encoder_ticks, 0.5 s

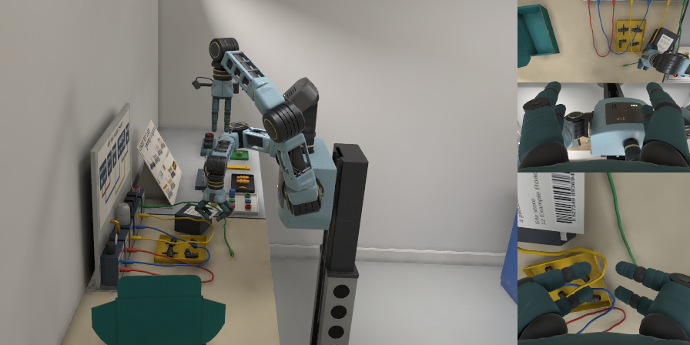R joints 86 50 -94 131 82 -85 -85, 347 -131 96, 2 1 -100, -97 24 -1, 26, tips 19 -21 109, 19 21 109, -19 22 109, -19 -21 109. L joints 164 20 -116 72 -26 116 -39, 331 109 545, 0 0 -100, 0 -100 0, 112, tips 19 66 131, 19 -66 131, -19 -66 131, -19 66 131. Torso joints 749. Base. Camera 302 1826 1032, -5 -93 -35, -100 3 6
3026,2617,975,3537,2983,1076,1083,26,19,-21,109,19,21,109,-19,22,109,-19,-21,109,3915,2276,727,2872,1755,3368,1608,112,19,66,131,19,-66,131,-19,-66,131,-19,66,131,749,0,0,2048

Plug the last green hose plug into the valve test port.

2956,2457,891,3578,2860,1098,1022,26,19,-22,109,19,22,109,-19,22,109,-19,-22,109,3915,2276,727,2872,1755,3368,1608,112,19,66,131,19,-66,131,-19,-66,131,-19,66,131,749,0,0,2048
